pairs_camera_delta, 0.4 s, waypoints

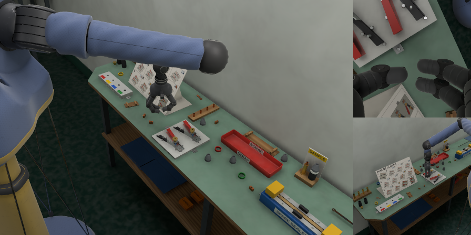R -81 -35 1720, -3 78 62, -100 2 -6, 12, tips 0 -18 158, 15 16 160, -15 16 160. Base. Camera 1163, 2 -78 -63

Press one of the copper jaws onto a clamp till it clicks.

position x=-43 y=-12 z=+16 rotation rx=+1.0 ry=-30.9 rz=-24.7 grip=+1 thumb thumb_x=+0 thumb_y=+0 thumb_z=+0 index index_x=+0 index_y=+0 index_z=+0 middle middle_x=+0 middle_y=+0 middle_z=+0 | base forward=+0 left=+0 turn_left=+0.0
